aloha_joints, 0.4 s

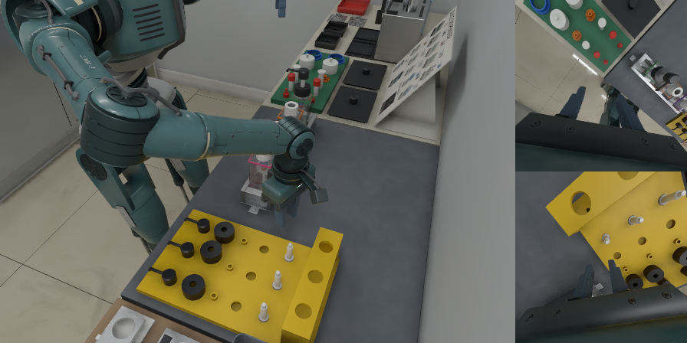R joints 88 35 -114 91 -92 66 -102, 478 -174 117, 0 0 -100, -35 -94 0, 27. L joints 109 109 -91 135 -83 106 -126, 239 419 316, 1 1 -100, 47 -89 0, 56. Torso joints 473. Base. Camera 629 -689 740, -28 68 -68, 92 39 0
[1.896, 1.910, -1.596, 2.354, -1.456, 1.841, -2.198, 0.51, 1.537, 0.608, -1.984, 1.592, -1.609, 1.144, -1.786, 0.25, 0.473, 0.000, 0.000, 0.000]

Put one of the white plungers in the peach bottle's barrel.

[1.895, 1.910, -1.596, 2.354, -1.456, 1.841, -2.198, 0.51, 1.491, 0.621, -1.984, 1.472, -1.598, 1.110, -1.913, 0.25, 0.473, 0.000, 0.000, 0.000]
